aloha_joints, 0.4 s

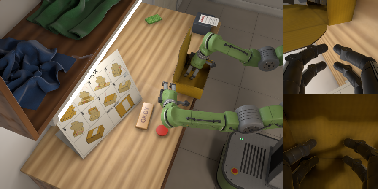R joints -19 9 44 63 38 -122 -33, 600 -31 883, 29 2 -96, -6 100 1, 47, tips 19 -32 146, 18 31 146, -18 31 147, -18 -31 146. L joints 22 19 46 36 102 -115 -53, 659 196 974, 36 -82 -44, -1 47 -88, 9, tips 18 12 147, 18 -13 147, -18 -16 146, -18 13 146. Torso joints 680. Base. Camera 472 967 1999, 22 -55 -81, -92 -38 0
[0.393, 0.332, 0.796, 0.621, 1.781, -2.000, -0.919, 0.07, 0.018, 0.012, 0.147, 0.018, -0.013, 0.147, -0.018, -0.016, 0.146, -0.018, 0.013, 0.146, -0.340, 0.153, 0.765, 1.093, 0.660, -2.131, -0.579, 0.37, 0.019, -0.032, 0.146, 0.018, 0.031, 0.146, -0.018, 0.031, 0.147, -0.018, -0.031, 0.146, 0.680, 0.000, 0.000, 0.000]

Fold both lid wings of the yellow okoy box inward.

[0.320, 0.254, 0.844, 0.685, 1.741, -1.955, -0.883, 0.00, 0.018, 0.004, 0.147, 0.018, -0.005, 0.147, -0.018, -0.009, 0.146, -0.018, 0.006, 0.147, -0.341, 0.146, 0.743, 1.099, 0.634, -2.102, -0.597, 0.25, 0.019, -0.028, 0.146, 0.018, 0.022, 0.146, -0.018, 0.031, 0.147, -0.018, -0.031, 0.147, 0.679, 0.000, 0.000, 0.000]
